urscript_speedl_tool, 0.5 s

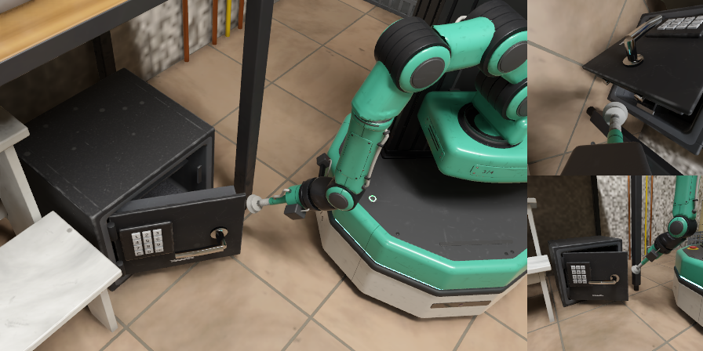R 63 988 752, -62 70 36, -74 -67 2, 40. Camera 1158, 7 76 65, 100 -9 0

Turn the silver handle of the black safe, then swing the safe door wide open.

speedl(in_tool([-0.014, 0.163, 0.050, -0.14, 0.47, 0.01]), a=5)
rq_move(0)
